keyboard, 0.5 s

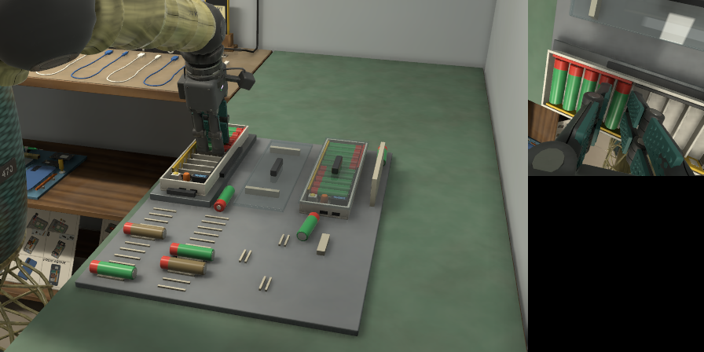R -89 484 1131, 6 97 25, -24 26 -94, 24. Camera 541, 1 44 90, 100 -1 0

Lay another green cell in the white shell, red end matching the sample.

> r12 s2 z5
